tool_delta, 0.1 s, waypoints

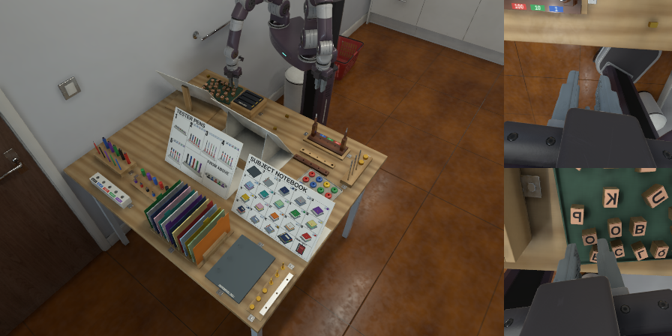R -150 1358 1777, 0 100 1, -91 0 40, 23. L 306 1151 1466, 1 100 0, -70 1 72, 23. Base. Camera 1420, -2 77 64, 100 3 0

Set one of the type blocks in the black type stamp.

R500502526 L500500500 B500500500
